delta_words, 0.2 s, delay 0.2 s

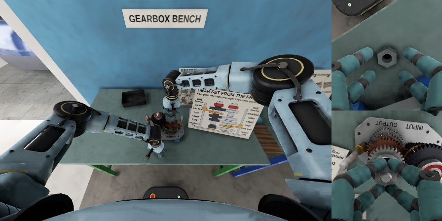R 28 500 374, 0 100 0, -99 0 -10, 0, tips 20 -7 129, 19 8 131, -19 4 129, -19 -8 131. L -52 691 229, 0 100 0, -87 0 50, 40, tips 19 30 132, 19 -26 132, -19 -25 131, -19 26 131. Base. Head 0 52. Camera 728, 0 78 62, 100 0 0

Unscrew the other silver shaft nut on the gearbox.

R down 2 ccw 42t498515492i500469480m500474482r500529481 L left 37 up 86 away 16 cw 13 open 7t500501499i500494500m500494500r500506500 B500500500
